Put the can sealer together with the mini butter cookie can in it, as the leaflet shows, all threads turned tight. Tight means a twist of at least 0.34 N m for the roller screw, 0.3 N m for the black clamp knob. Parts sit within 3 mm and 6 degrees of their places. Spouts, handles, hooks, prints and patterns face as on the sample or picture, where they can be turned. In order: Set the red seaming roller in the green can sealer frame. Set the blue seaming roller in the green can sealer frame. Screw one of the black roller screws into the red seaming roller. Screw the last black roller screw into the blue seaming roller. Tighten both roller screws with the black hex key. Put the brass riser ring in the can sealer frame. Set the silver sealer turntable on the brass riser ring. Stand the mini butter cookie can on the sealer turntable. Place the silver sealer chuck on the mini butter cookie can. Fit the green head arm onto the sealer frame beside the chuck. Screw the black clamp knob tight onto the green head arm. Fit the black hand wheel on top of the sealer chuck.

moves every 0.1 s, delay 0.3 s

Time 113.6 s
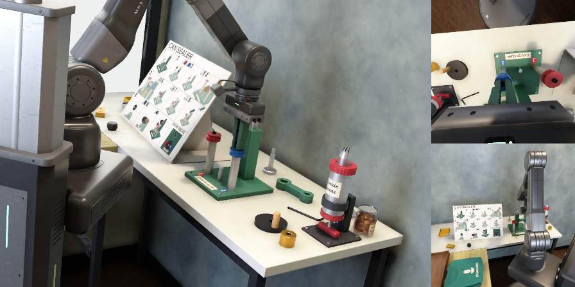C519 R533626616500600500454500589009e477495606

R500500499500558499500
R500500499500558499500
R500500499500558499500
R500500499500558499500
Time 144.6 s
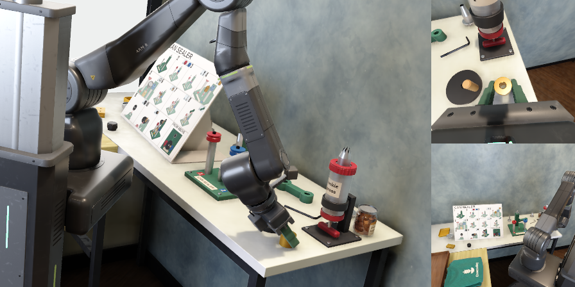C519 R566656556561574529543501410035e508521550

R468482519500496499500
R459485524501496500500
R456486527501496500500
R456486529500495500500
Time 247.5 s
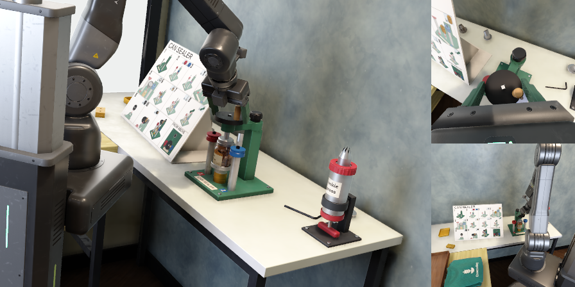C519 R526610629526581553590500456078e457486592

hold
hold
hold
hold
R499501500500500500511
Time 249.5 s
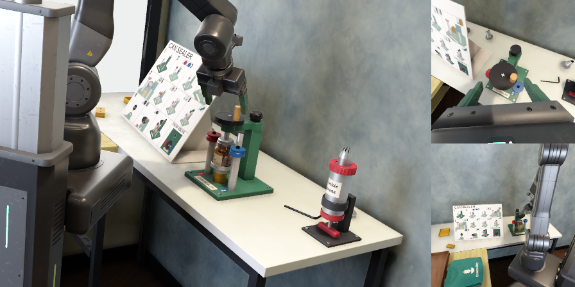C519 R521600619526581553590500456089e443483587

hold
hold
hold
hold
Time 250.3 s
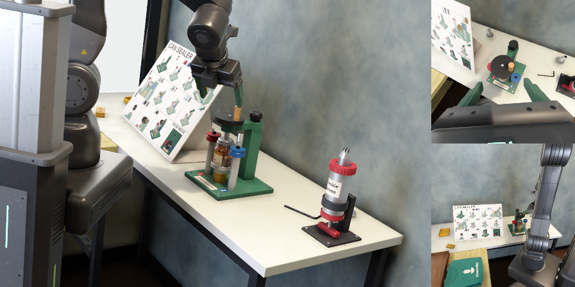C519 R518596612526581553590500456089e435483585

hold
hold
hold
hold
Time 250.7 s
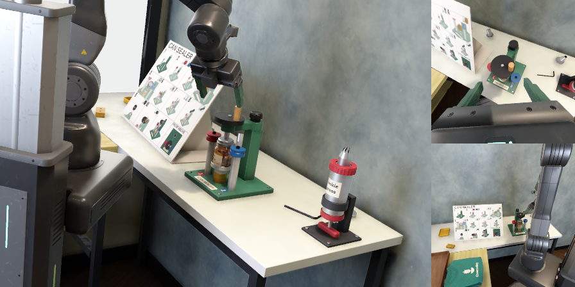C519 R518596612526581553590500456089e435483585

done
